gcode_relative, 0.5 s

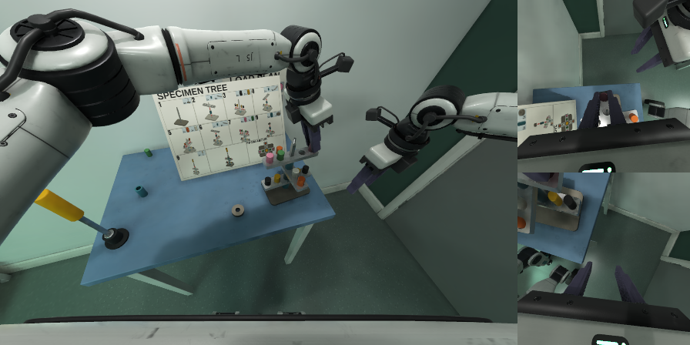R 450 -302 892, 8 4 -100, 44 -90 0, 56. L 532 -159 977, 12 -35 -93, -94 -34 1, 19. Base. Head 0 50. Camera 147 0 1308, 65 0 -76, 0 -100 0

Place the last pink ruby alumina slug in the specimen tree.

T2 G91 G1 X0.2 Y0.1 Z0.5 A0.0 B0.4 C0.0 S35.6
